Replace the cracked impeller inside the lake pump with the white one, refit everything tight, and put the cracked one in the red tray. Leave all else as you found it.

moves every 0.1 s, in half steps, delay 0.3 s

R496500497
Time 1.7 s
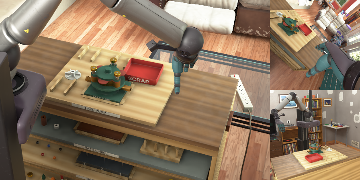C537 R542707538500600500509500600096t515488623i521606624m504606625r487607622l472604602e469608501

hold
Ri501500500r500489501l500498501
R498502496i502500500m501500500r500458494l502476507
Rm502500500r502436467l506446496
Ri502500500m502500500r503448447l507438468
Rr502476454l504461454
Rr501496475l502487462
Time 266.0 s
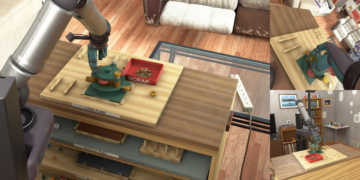C537 R470745610502600490474510596030t515525624i524569625m506569625r490540566l479540559e464632520

R500502491500352500500t500504500i500496500m500495500
R498502492500352500500
R497502495498378501500t500504500i500496500
R497502495498422501500t500504500i499500500m500501500
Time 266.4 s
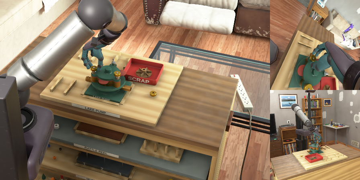C537 R470745610508600496412509546030t515525624i524569625m506569625r490540566l479540559e479646523

R500502496497490499500t500502499i499498499m500499499
R500502496499562498500t500508498i499495499m500495499r500501498l500500499
R499500498499616498500t501514496i499492498m500491497r500500497l500500497
R499500498500646500500t502514496i499492498
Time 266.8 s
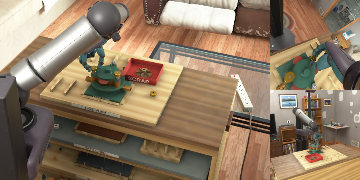C537 R470745610508600502403508477023t515528624i524566625m506566625r490540566l479540559e483655534

R500500500501656502500t503515496i499492498m500491497r500500497
R500500500501660502500i499492498r500500497l501501498
R502500499503662501500l501501498
R501500497502662499500m499493497r500500497l501501498
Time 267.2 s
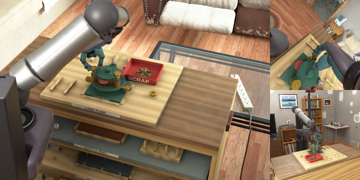C537 R470745610509600497403510523020t514530624i523565625m506565625r490540564l479540557e481649527

R503500496502648499500t503516495l500500498
R503500496502622499500r500500497l500500498
R503500496502600499500
R503500496502588499500r499501498l500501498e387472583
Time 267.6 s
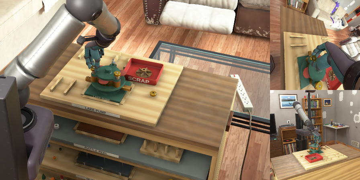C537 R470745610503600491457510590019t514529624i524564625m506563625r491540561l479541555e469635520

R503498496502570499500
hold
R503498496502520499500t504516495m500494498r500501499
hold
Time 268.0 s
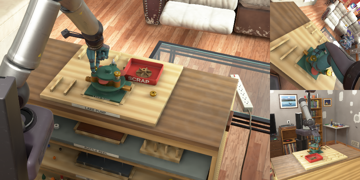C537 R470745610497599490519510598019t514530624i524564625m506563624r490540558l479541552e449625527

R503500496
hold
R501500497500504500500t505519494i499491498m500492497r500502499
R501502497500520500500t505523492i498489497m500490496
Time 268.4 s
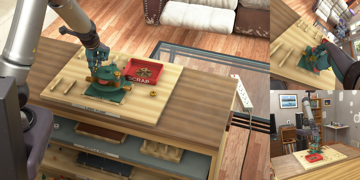C537 R470745610496600492537509593019t514530624i524564625m506563625r490541557l479541551e441623530

R501502497500540500500t505524492e433508567
R500502496500556500500t505525491i498488496m499489496
R502502495500564500500t506525491e391516586
R502502495499568498500
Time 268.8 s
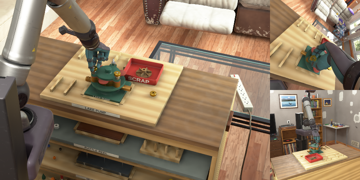C537 R470745610496600492540509591019t514530624i524564625m506563625r490543556l479541551e439623531

R503502496499570498500
R503500496499574498500e379546589
R503500496499574498500
R503500496499576498500
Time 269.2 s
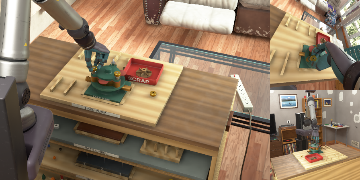C537 R470745610493600494567510574018t514530624i524563625m505562625r490543556l479541551e423623540

R503500496499576498500
R502500495499576498500t509526491
R502500495499576498500
R502500495499568498500
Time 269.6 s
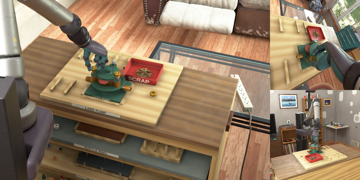C537 R470745610491600497590510542018t512530624i524563625m505562625r490543556l479541551e405628549

R502500495499552498500
R502500495499538498500t512525491
R502502495500530500500
R500502496500500500500
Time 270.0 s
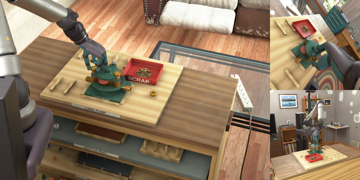C537 R470745610491600500600509502018t511530624i524562625m505563625r490543556l479541551e393636557

Rt514525491m500488495
hold
hold
hold
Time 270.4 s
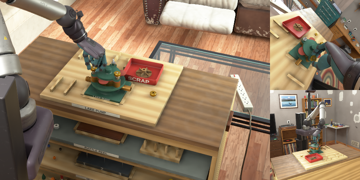C537 R470745610492600502598508485018t510531624i524562625m505563625r490543556l479541551e390640560

Rt512523492m500489496
Rt506511497i499495498m500495498
Rt500499500i500501500m500501500
Rt500497500i500503500m500503500
Rt500495500i500504500m500504500
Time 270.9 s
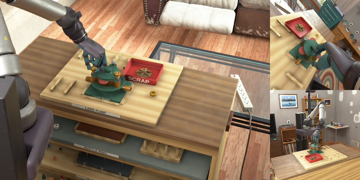C537 R470745610492600501599508490018t512530624i525563625m506563625r490543556l479541551e390639559

Rt502495500i499505500m500505500r500499502l500499502
Rt503496500i499504500r500498506l500499503
Rt503498500i499502500m500502500r500498504
Rr500497504l500499505
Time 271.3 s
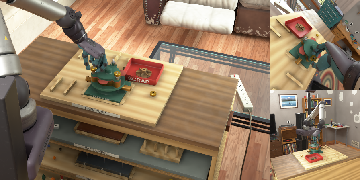C537 R470745610492600501599509490025t511526624i525566625m506567625r490543556l479541551e390639559

R504486496500496500500r500498504
R507466496500492500500t501499501i500501501m500501500l500499504
R529448495500482500500l501499503
R556440492500468500500i500501500r500500502l501500501
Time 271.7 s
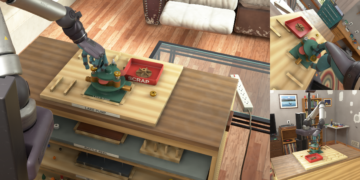C537 R470745610491600501599509490031t514524624i524569625m506570625r490540561l478540556e390639559

R593452490500456500500r500501501l501500501
R618472486500448500500r500501501
R633498485502444499500r500501501
R636516486502442499500
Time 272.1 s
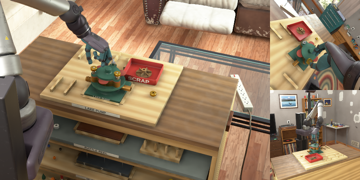C537 R475738609491600500600509502033t515523625i524570626m506571625r490539565l479539559e394634555

R633532485502442499500e662514511
R631544484502442499500e665528509
R626556484502442499500e671540502
R620566485503444501500
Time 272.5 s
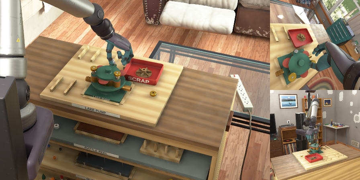C537 R495737608491600497594509532033t515523625i524571625m506571625r491540566l479539560e415629551

R607578487503446501500
R594594487503446501500
R574600488503448501500
R551594490503456501500
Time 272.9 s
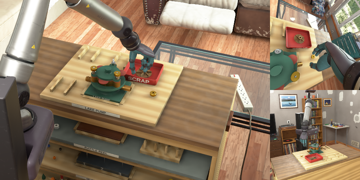C537 R516746606493600494579509561033t515523625i524571625m506571625r491540566l479539560e442631548

R529574495503468501500
R510546497503480501500
hold
hold
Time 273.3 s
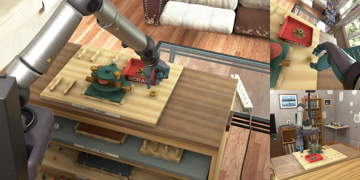C537 R528760604495600492559510580033t515523625i524571625m506571625r491540566l479539560e469642538

hold
hold
hold
hold
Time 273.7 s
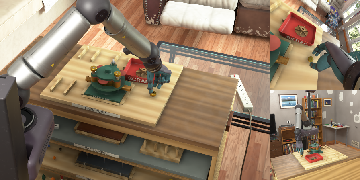C537 R529764605495600492554509584033t515523625i524571625m506571625r491540566l479539560e476647535

R493504495
hold
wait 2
R498516496
R498530496
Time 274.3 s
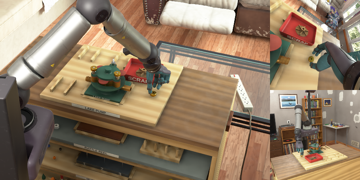C537 R529765605495600493554509584033t515523625i524571625m506571625r491540566l479539560e476647535

R498536496
R500528496
R498518496
hold
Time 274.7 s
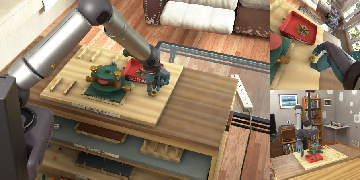C537 R529767605495600493554509584033t515523625i524571625m506571625r491540566l479539560e477648535

hold
R497502495t500506500i500495500m500494500
Ri500489500m500489500
Rt500506500
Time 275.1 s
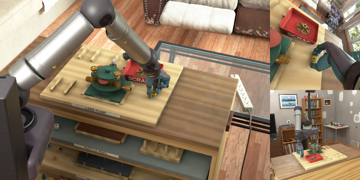C537 R529770605495600493554509584033t515523625i524570625m506571625r491540566l479539560e478650535

Rt500506500i500495500m500495500
Rt500505499i499500500m500499499
R498502496t501513497i499498499m500496498r500500498l500500498
Rt501518494i499494497m500493496r500500497
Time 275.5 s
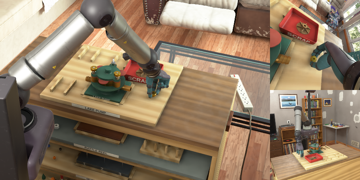C537 R529770604495600493554509584021t515526625i524562626m506563626r491540566l479539560e478650535

Rt501516495i499493498l500500497
Rt500512496i499495498m500493497r500500497
Rt500511497r500500497l501501497
hold
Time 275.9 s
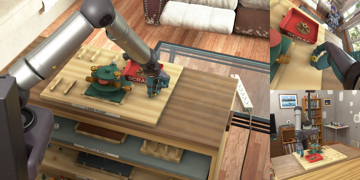C537 R529770604495600493554509584019t516529625i524563625m506564625r491540564l479539558e478650535

Rr499500497l501501498
Rl500500498
Rr500501497l500500498
hold
Rr500501498l500501498
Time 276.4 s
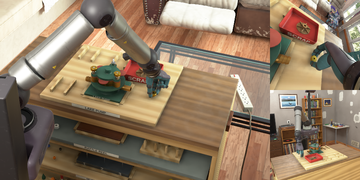C537 R529770605495600493554509584020t515529624i523563625m507564625r491540560l479540555e478650535

hold
hold
Rr499501499l500501499
R500500496
hold
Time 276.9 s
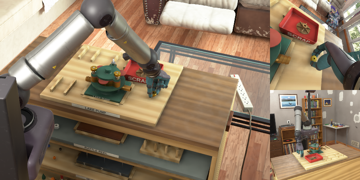C537 R529770605495600493554509584020t515529624i523563625m507564625r490541556l478542551e478650535

Rr500502499
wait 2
R495478498500480500500
R489456501500454500500
R480436505500420500500
R470430508500394500500t500513496
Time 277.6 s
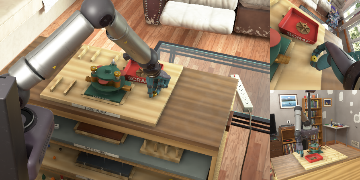C537 R529770604495600493554509584020t515529624i523563625m507564625r490543555l478542551e479650535

R460432513500378500500t500514496i500494499m499492497
R451436518503370501500t501516495i499493498m499491496
R442442522501366502500t501517495m499490496
R436446525501366502500
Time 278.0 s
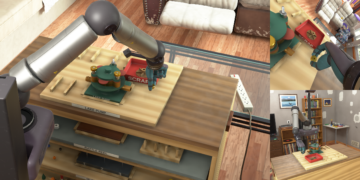C537 R526761606499600490512510599019t515529624i523563625m507564625r490543555l478542551e482651526

R433450527501366502500
R431454528501366502500
R429458528501366502500
R427462529498366501500
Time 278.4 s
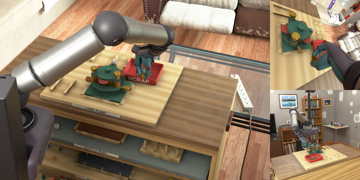C537 R517751611506600492442509581019t515529624i524562625m506564625r490543555l478542551e488657523

R426466530498366501500
R423470529498366501500
R421474530498366501500
R423478529498368501500
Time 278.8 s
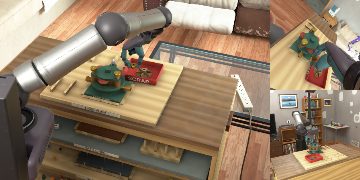C537 R507744616509600499402509519019t515529624i523562625m506563625r490543555l478542551e488664535

R427488529498376501500
R435500526498390501500
R454506516500424500500
R474504506500458500500
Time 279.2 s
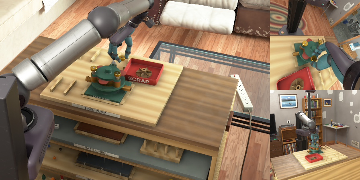C537 R495740622508600505416509447019t515529624i523562625m506563625r490543555l478542551e481667551

hold
R497500495t499511497i500496499m500493498
hold
hold
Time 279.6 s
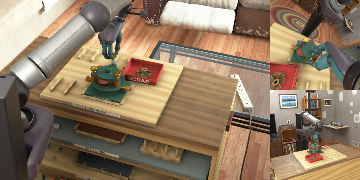C537 R488740625505600507445509417019t515529624i523562625m506563625r490543555l478542551e475667559

Rt500511497m500492497
hold
R500502496
R500504496
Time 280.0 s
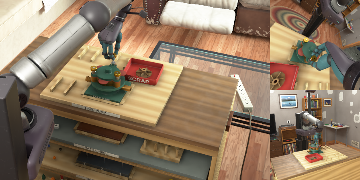C537 R488740625505600507445509417019t514529624i524562625m506564626r490543555l478542551e474667559

R500508496
R497510495
R497514495
R497518495
R497518495
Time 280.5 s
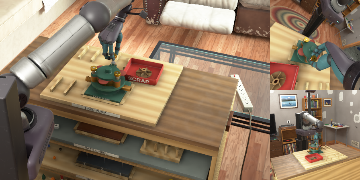C537 R488741625505600507445509417019t514529624i524562625m506564626r490543555l478542551e474667560

R497516495
R497510495t502511497
R497506495
hold
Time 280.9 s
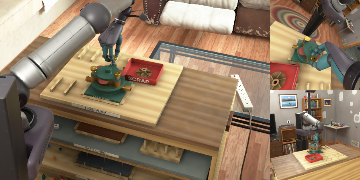C537 R488744625505600507445508417019t514529624i524562625m506564626r490543555l478542551e475668560

Rt501512497i499496499
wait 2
R497500495502548499500
R498500496502598499500
R498500496502638499500
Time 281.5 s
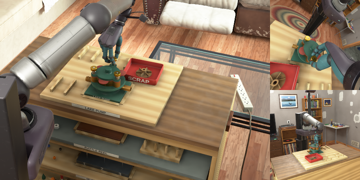C537 R488745625505600507445508417019t515528624i524562625m506563625r490543555l478542551e475669560

R499500498500650500500
R498500501501656502500t502514496i499495498m500491496e534482438
R500500500501656502500t503515496m499490496
R500500500503658501500t502516496i499494498
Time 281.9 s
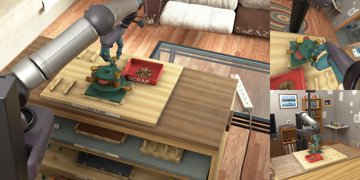C537 R488745625509600504412510454019t514529624i524562625m506564626r490543555l478542551e478668556

R500500500503658501500t502516495
R500500500502658499500i499493498m500490496
R502500499502656499500t501516495
R501500497502656499500t500513497i499494499m500491497
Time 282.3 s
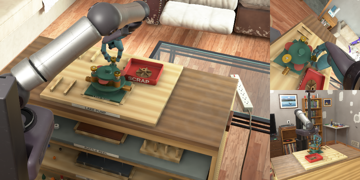C537 R488745626509600496408510538019t516529624i524562625m505564625r490543555l478542551e482659541

R503500496502652499500t500512497i499496499m500492497
R502500495502640499500t500514496i498495499
R502502495502624499500t501516495m500491496
R502502495502612499500
